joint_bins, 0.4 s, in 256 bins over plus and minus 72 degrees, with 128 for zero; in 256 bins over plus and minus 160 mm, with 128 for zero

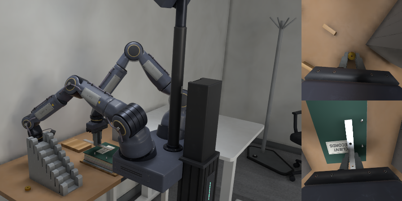R joints -38 58 -3 99 -23 38 55, 393 59 106, -1 -1 -100, -2 100 -1, 17. L joints -8 78 -47 58 35 66 5, 568 260 17, -20 -13 -97, -52 86 -1, 22. Torso joints 577. Base. Camera -647 1079 746, 55 -79 -27, -81 -58 4

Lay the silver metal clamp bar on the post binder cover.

124 133 129 125 128 127 133 0 128 128 128 128 128 128 128 0 128 128 128 128
